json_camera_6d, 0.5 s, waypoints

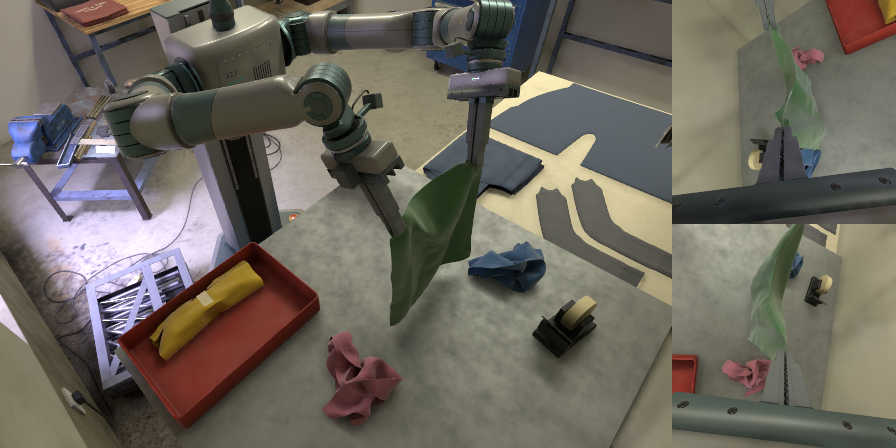R 103 4 734, 47 72 52, 61 16 -77, 2. L 274 -125 844, -5 98 17, -61 -16 77, 2. Base. Camera 887, -5 -68 -73
{"right": {"position": [0.103, 0.004, 0.734], "rotation": [0.639, -0.677, 0.364, 0.612, 0.162, -0.774], "gripper": 0.002}, "left": {"position": [0.274, -0.125, 0.844], "rotation": [-0.787, 0.062, -0.613, -0.614, -0.164, 0.772], "gripper": 0.002}, "base": [0.000, 0.000, 0.000]}

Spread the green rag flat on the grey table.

{"right": {"position": [0.084, 0.013, 0.771], "rotation": [0.631, -0.681, 0.371, 0.613, 0.145, -0.776], "gripper": 0.005}, "left": {"position": [0.257, -0.118, 0.881], "rotation": [-0.795, 0.057, -0.604, -0.605, -0.153, 0.781], "gripper": 0.000}, "base": [0.000, 0.000, 0.000]}
